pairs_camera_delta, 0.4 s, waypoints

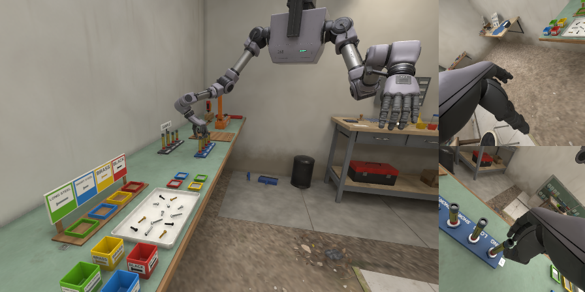R -121 -61 1294, -2 95 31, 100 5 -8, 24, tips 15 27 124, 22 66 125, 5 66 125, -11 40 66, -27 37 59. L 494 -73 621, -2 95 31, 53 -25 81, 96, tips 15 12 123, 26 -105 124, 5 -106 125, -16 -106 122, -40 -102 103. Base. Camera 464, 2 -95 -31

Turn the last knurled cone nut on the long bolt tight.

R: position x=+0 y=+0 z=+0 rotation rx=+0.1 ry=+0.1 rz=+0.0 grip=-9 thumb thumb_x=+0 thumb_y=+4 thumb_z=+0 index index_x=+0 index_y=-5 index_z=+0 middle middle_x=+0 middle_y=-5 middle_z=+0 ring ring_x=+0 ring_y=+0 ring_z=+0 little little_x=+0 little_y=+0 little_z=+0 | L: position x=+0 y=+0 z=+0 thumb thumb_x=+0 thumb_y=+0 thumb_z=+0 | base forward=+0 left=+0 turn_left=+0.0
